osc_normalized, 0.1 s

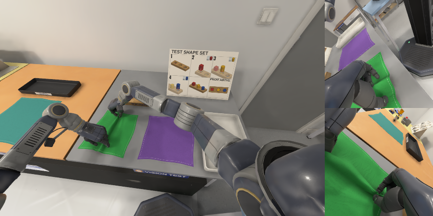R 625 94 14, -1 -1 -100, 42 91 -1, 0, tips 16 41 123, 17 54 124, 6 45 63, -10 43 56, -22 42 51. L 459 190 15, 0 1 -100, 42 91 1, 28, tips 15 -19 125, 15 -82 125, 6 -44 75, -10 -40 66, -21 -39 60. Base. Camera 110 -21 589, 64 -19 -74, -29 -96 0

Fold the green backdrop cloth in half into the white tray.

[0.000, 0.000, 0.000, 0.000, 0.000, 0.000, 1.00, 0.000, 0.000, 0.000, 0.000, 0.000, 0.000, 0.000, 0.000, 0.000, 0.000, 0.000, 0.000, 0.000, 0.000, 0.000, 0.001, 0.000, 0.006, 0.000, 0.000, 0.000, 0.54, 0.000, 0.000, 0.000, 0.000, 0.000, 0.000, 0.000, 0.000, 0.000, 0.000, 0.000, 0.000, 0.000, 0.000, 0.000, 0.000, 0.000, 0.000]
